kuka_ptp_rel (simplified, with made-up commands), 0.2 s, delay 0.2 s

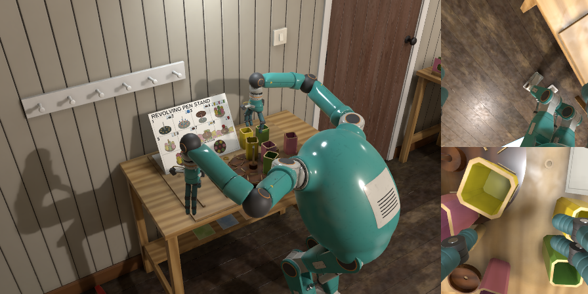R joints 130 49 -66 93 -71 100 -92, 485 -26 971, -4 8 -100, 98 -20 -5, 71, tips 0 -45 146, 12 44 147, -12 43 147. L joints 116 141 -66 108 -65 110 -53, 262 548 1009, 0 0 -100, 61 -79 0, 126, tips 0 75 145, 12 -74 147, -12 -74 147. Torso joints 331. Base. Camera -673 1273 1998, 61 -57 -55, -69 -72 -3

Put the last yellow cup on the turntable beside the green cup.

R: PTP_REL {A1 0.62, A2 -1.60, A3 -1.36, A4 -8.26, A5 -2.15, A6 1.67, A7 -3.77}
R: GRIP(72.2)
